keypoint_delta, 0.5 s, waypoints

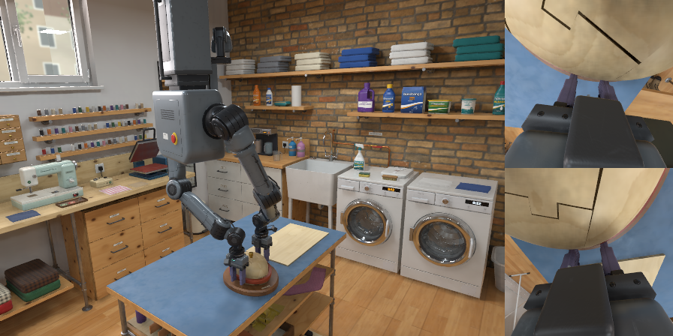R 26 845 1568, 1 100 1, -79 0 62, 40. L -90 845 1377, 0 100 0, 81 0 -59, 41. Base. Camera 903, -1 23 97, 100 3 0

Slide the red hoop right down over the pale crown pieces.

R498517498495499500502499494 L502516502501500501501500501 B500500500
